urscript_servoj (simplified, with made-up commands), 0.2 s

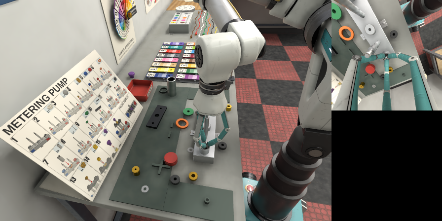R joints 113 4 -99 129 100 -73 -7, 310 145 71, 0 0 -100, -64 77 0, 10, tips 0 -13 199, 9 5 199, -9 5 199. Torso joints 310. Base. Camera 255 534 550, 31 -68 -66, -93 -36 -7
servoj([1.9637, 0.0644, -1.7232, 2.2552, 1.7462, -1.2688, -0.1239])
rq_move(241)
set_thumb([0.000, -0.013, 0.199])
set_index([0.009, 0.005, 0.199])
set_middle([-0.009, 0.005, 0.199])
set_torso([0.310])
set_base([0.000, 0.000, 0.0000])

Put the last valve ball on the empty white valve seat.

servoj([1.9540, 0.0541, -1.7331, 2.2440, 1.7358, -1.2651, -0.1256])
rq_move(255)
set_thumb([0.000, -0.008, 0.197])
set_index([0.001, 0.001, 0.196])
set_middle([-0.001, 0.001, 0.196])
set_base([0.000, 0.000, -0.0002])
